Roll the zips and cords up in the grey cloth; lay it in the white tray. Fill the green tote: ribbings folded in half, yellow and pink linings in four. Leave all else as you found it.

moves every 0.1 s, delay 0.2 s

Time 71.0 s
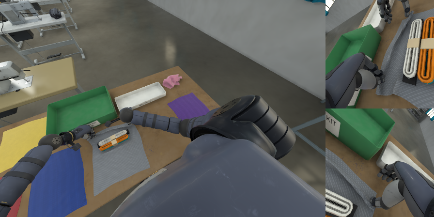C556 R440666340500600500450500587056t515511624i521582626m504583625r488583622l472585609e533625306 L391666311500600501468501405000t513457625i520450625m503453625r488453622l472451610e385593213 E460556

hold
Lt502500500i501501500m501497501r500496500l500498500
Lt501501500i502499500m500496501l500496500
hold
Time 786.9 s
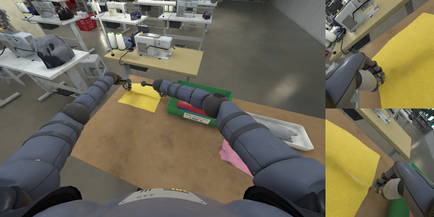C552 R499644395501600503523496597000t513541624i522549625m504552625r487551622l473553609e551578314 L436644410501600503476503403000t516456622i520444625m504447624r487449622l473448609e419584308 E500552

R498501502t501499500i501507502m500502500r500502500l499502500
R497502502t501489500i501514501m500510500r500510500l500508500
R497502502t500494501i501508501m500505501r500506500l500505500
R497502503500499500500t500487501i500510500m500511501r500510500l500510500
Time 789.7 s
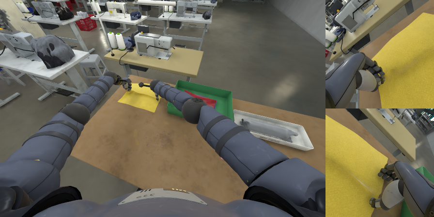C552 R494651400501600502522498598061t515509624i521585625m504585625r487586622l473588610e531579310 L436644410501600503476503403000t516456622i520444625m504447624r487449622l473448609e419584308 E500552

hold
R500502500
hold
hold
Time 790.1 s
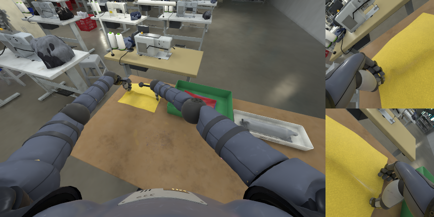C552 R494651400501600502522498598061t515509625i521585625m504585625r487586622l473588610e530579309 L436644410501600503476503403000t516456622i520444625m504447624r487449622l473448609e419584308 E500552

R500503500500500500500
Rt501498500
hold
Rt500501500i500498500m500498500r500498500l500498500
R500504499t500503500i500497500m500499500r500494500l500493500
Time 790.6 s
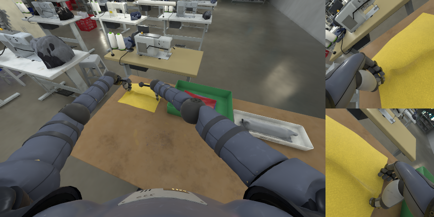C552 R494651400501600502522498598062t515509625i521585625m504585625r487586622l473588610e529578309 L436644410501600503476503403000t516456622i520444625m504447624r487449622l473448609e419584308 E500552

R500503499t500502500i500498500m500499500r500498500l500499500
R500503500500500500500t501505500i500497500m500498500r500494500l500495499
Rt500502500i500498500m500497500r500500499l500501499
R500504500t501504500i500498500m500499500r500496500l500496500
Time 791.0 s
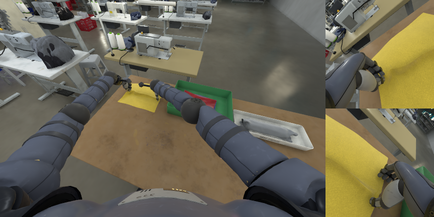C552 R494651400500600501522499598058t514510625i521582625m504583625r487581622l473582610e529579309 L436644410501600503476503403000t516456622i520444625m504447624r487449622l473448609e419584308 E500552

Rt501511499i500495500m500497500r500497500l499497500
Rt502515498i500493499m500497499r500496500
Rt502516498i500492499m500495499r500497500l500497500
R501504501t501513498i500492499m500494499r500495500l500495500
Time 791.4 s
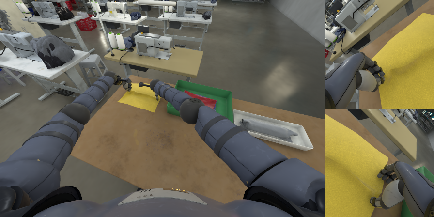C552 R494651400500600501522499598044t515519623i521576625m504580625r487577622l472579609e528578309 L436644410501600503476503403000t516456622i520444625m504447624r487449622l473448609e419584308 E500552

R501504500t500505500i500496500m500495500r500494500l500494500
R501504500t500500501r500494500l500494500
R502505500t500497502m500498501r500495500l500496500
Rm500498500l500497500
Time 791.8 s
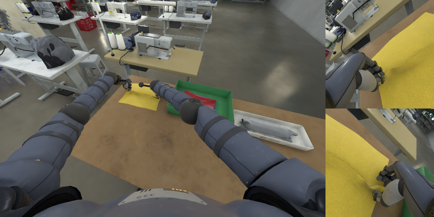C552 R494651400500600502521498598031t515527623i521571624m504575624r487571622l472573609e527578309 L436644410501600503476503403000t516456622i520444625m504447624r487449622l473448609e419584308 E500552

R501505500t500496501m500498500r500498500
Rt499495501i500501501m500500501r500501500l500501500
Rt499492501i500504501m500503501r500506500l500506500
R501505499t499491501i500506500m500504500r500509500l500509500
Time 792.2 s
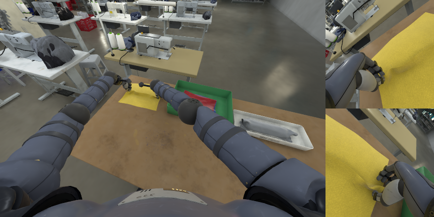C552 R494651400500600502522498598031t516526623i521572625m504573625r487569622l473571609e526578308 L436644410501600503476503403000t516456622i520444625m504447624r487449622l473448609e419584308 E500552

Rt499490501i500505500m500505500r500508500
Rt500489501
Rt499489501
Rt499489501
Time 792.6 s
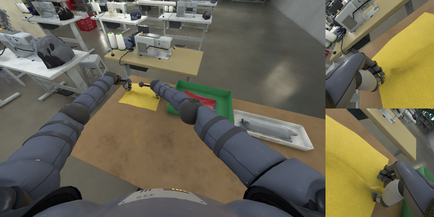C552 R494651400500600502522498598040t515522624i521577625m504577625r487578622l473579609e527578309 L436644410501600503476503403000t516456622i520444625m504447624r487449622l473448609e419584308 E500552

Rt500496501r500497500l500498500
R500505499t500504500i500498500m500499500r500494500l500495500
Rt501510499i500495500m500498500
R501504499t501513498i500494499m500497499r500497500
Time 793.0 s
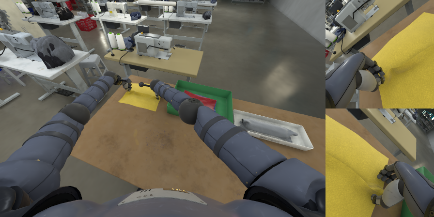C552 R494651400500600501522499598044t515518624i521577625m504578625r487575622l473578609e527578309 L436644410501600503476503403000t516456622i520444625m504447624r487449622l473448609e419584308 E500552

R501504500t501502500i500499500m500499500r500499500l500498500
Rt501506499i500496499m500497500r500497500l500497500
R501504500t501508499i500494500m500496500l500496500
Rt501506500i500495500r500497500
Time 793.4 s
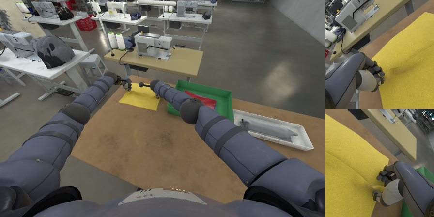C552 R494651400500600501522499598032t515526623i521572625m504575625r487572622l473574609e528578309 L436644410501600503476503403000t516456622i520444625m504447624r487449622l473448609e419584308 E500552

Rt500505500i500496500m500497500r500497500l500497500
Rt500501500m500497500r500496500l500496500
Rt500499500r500496500
Rl500497500
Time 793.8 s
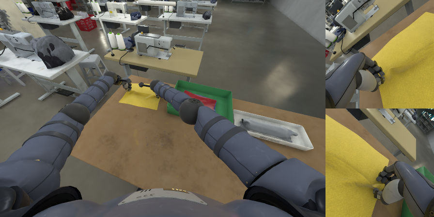C552 R494651400500600502522498598021t516533623i521567625m504571625r487568622l473569609e527579309 L436644410501600503476503403000t516456622i520444625m504447624r487449622l473448609e419584308 E500552

Rm500499500r500498500
R501504499t500504500i500497500m500498500
Rt500508498i500494499m500497500
Rt501512496i500492498m500496499l500499500
Rt501512496i500492498m500495499r500498500l500498500
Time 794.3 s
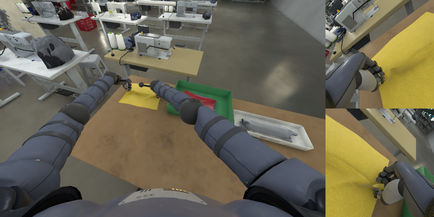C552 R494651400500600502522498598016t516535622i521564624m504568624r487564622l473567609e527579309 L436644410501600503476503403000t516456622i520444625m504447624r487449622l473448609e419584308 E500552

Rl500497500
hold
Rt501505499i500495499m500498500r500498500l500498500
Rm500498500r500498500l500498500
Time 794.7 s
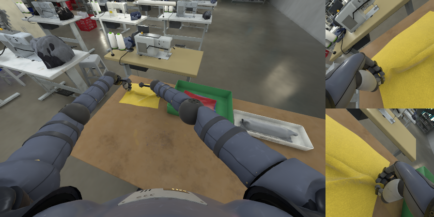C552 R494651400500600502522498598002t516544619i521560623m504563623r487562622l473564609e527579309 L436644410501600503476503403000t516456622i520444625m504447624r487449622l473448609e419584308 E500552

Ri500495499m500498500r500498500
Rm500498500r500498500l500498500
Rt500501500r500498500
Rt500499501i500497500m500500501l500498500
hold
R500502498t500501500i500496499m500499500r500499500
R500501498t500504499i500495499m500498500r500498500l500499500
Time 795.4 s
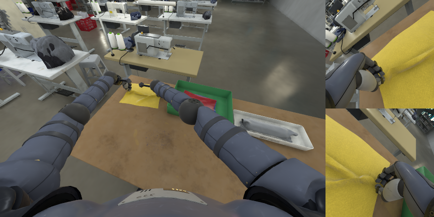C552 R494651400500600502522498598001t516544620i521559624m504561624r487559622l473561609e527579309 L436644410501600503476503403000t516456622i520444625m504447624r487449622l473448609e419584308 E500552

R501500499t501508497i499493498m500497499
Rl500499500
Rm500498499r500499500l500498500
Rt501507498i500493498
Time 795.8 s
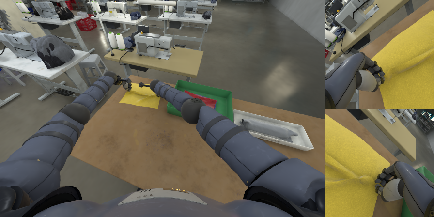C552 R494651400500600502522498598000t516544621i521558624m504559624r487557622l473560609e530579309 L436644410501600503476503403000t516456622i520444625m504447624r487449622l473448609e419584308 E500552

Rt501508498i500492498m500498500
R500500500t501509497i500492497r500499500
Ri500491497m500497500r500498500l499499500
Rt501510496i499490497
Rl500499500
Rm501497499r500499500l500499500
Rr500499500l500498500
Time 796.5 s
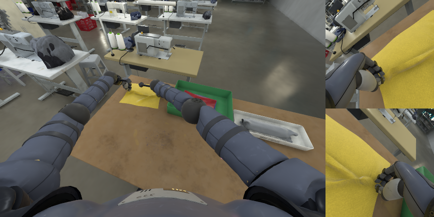C552 R494651400500600502522498598000t515545621i520558625m504558624r487554622l473556609e530579309 L436644410501600503476503403000t516456622i520444625m504447624r487449622l473448609e419584308 E500552

Rt502511496i500489497
Rm500497499
Ri500489496m500496499r500499500
Rt501512495i499489496l500499500
Rr500498500
Rm500496498
hold
Ri499488496
R501500500
R501497500 L500499500
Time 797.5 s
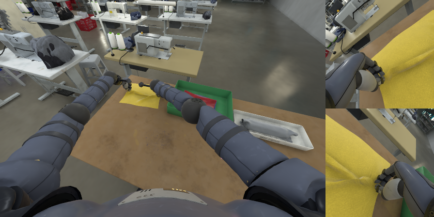C552 R494651400500600502522498598000t515545622i521558626m504557625r487552622l472554609e530579309 L436644410501600503476503403000t516456622i520444625m504447624r487449622l473448609e419584308 E500552

R501495500501500500500t502513495 L500498500
R501492500 L500496500
R501489499501500500500m500496499 L499494500
R501486499l500499500 L499493500501499501500
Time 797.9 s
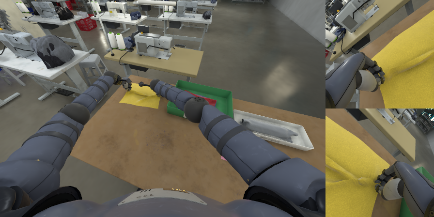C552 R494648400501600503522497598000t515545622i521558626m504557624r487552622l472554609e534579311 L436643410501600503476503403000t516456622i520444625m504447624r487449622l473448609e418584308 E500552

R501484499 L499491500
R502482498t502513494i500487495m500496498r500499500 L499488500
R503481497 L497483500
R502480497 L498480500500499500500
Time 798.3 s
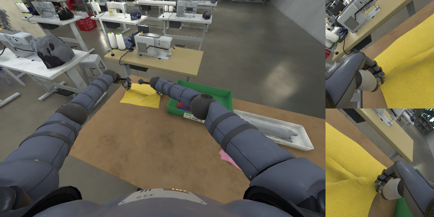C552 R495642399501600503522497598000t516545622i521558626m504556625r487552622l472553609e541577313 L435640410500600504477504403000t516456622i520444625m504447624r487449622l473448609e416583307 E500552

R502479497 L499479499
R502480497 L499478499
R501480496 L498478499
R501479496e511488504 L499478499500499500500
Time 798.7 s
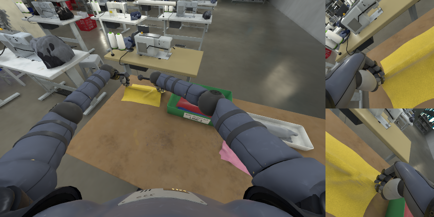C552 R495634398501600503522497598000t516545622i522557626m504556624r487551622l472553609e547574315 L434631410500600504478504402000t516456622i520444625m504447624r487449622l473448609e413580307 E500552

R501479497500499500500 L499479498
R501480497 L499480497
R500483496 L500481497500499499500
R500484497501500500500 L499483498501499499500
